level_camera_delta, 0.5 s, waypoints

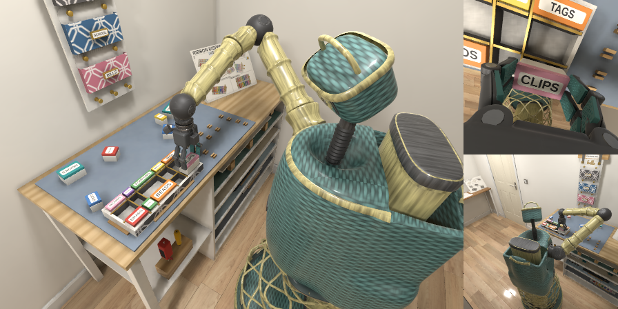R -149 670 741, 0 100 0, 50 0 86, 82. Base. Camera 768, 2 66 75, 100 -3 0

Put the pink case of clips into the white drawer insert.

R499507501500500500494 B500500500
